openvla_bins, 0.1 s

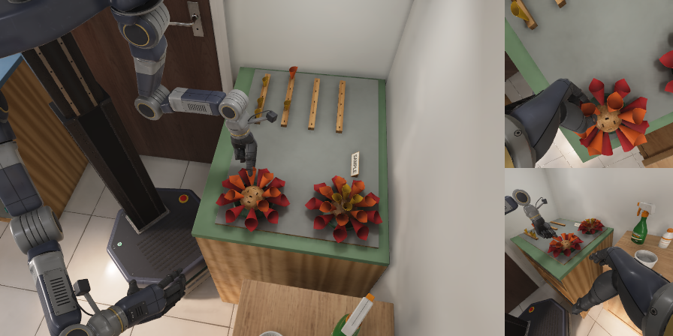R -234 270 909, -1 -17 99, 98 -21 -3, 96, tips 15 -12 123, 21 106 124, 4 106 125, -13 107 122, -28 104 102. L -3 10 1177, 6 99 15, -18 16 -97, 7, tips 15 -31 123, 16 -60 125, 7 -45 63, -10 -42 56, -22 -41 51. Base. Camera 1066, -5 -56 -83

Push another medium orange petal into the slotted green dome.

128 128 128 128 128 128 255 128 128 128 128 128 128 128 128 128 128 128 128 128 128 128 128 129 128 128 128 128 0 128 128 128 128 128 128 128 128 128 128 128 128 128 128 128 128 128 128
